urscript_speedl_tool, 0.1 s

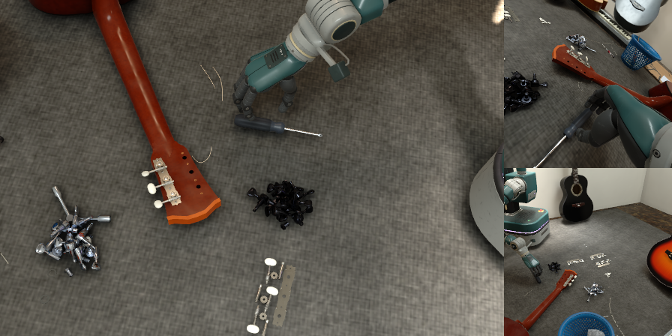R 102 935 612, 4 99 -13, -97 1 -24, 46, tips 15 16 124, 21 77 125, 4 78 125, -13 77 122, -28 80 110. Camera 1004, 7 88 46, 100 -8 0

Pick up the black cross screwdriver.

speedl(in_tool([-0.005, 0.008, 0.000, 0.18, 0.01, -1.27]), a=5)
rq_move(133)
set_thumb([0.000, 0.000, 0.000])
set_index([0.000, 0.000, 0.000])
set_middle([0.000, 0.000, 0.000])
set_ring([0.000, 0.000, 0.000])
set_little([0.000, 0.000, 0.000])
